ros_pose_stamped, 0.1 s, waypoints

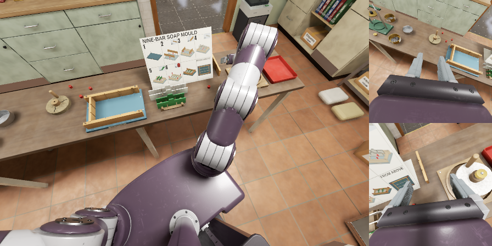R 448 -668 173, 62 -38 -69, -52 -85 0, 94. L 435 402 391, 82 -6 -56, -9 -100 -1, 39. Base. Camera -7 -39 774, 39 -26 -88, -56 -83 0
right_pose: {position: {x: 0.4484, y: -0.6680, z: 0.1731}, orientation: {x: 0.885, y: -0.250, z: 0.379, w: 0.107}}
right_gripper: {position: 0.0940}
left_pose: {position: {x: 0.4355, y: 0.4017, z: 0.3915}, orientation: {x: 0.883, y: -0.041, z: 0.467, w: 0.013}}
left_gripper: {position: 0.0394}
base: {forward: 0.0000, left: 0.0000, turn_left: 0.000}

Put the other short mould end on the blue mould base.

right_pose: {position: {x: 0.4486, y: -0.6671, z: 0.1735}, orientation: {x: 0.885, y: -0.250, z: 0.379, w: 0.107}}
left_pose: {position: {x: 0.4359, y: 0.4027, z: 0.3909}, orientation: {x: 0.884, y: -0.047, z: 0.465, w: 0.018}}
base: {forward: -0.0181, left: -0.0604, turn_left: 0.096}
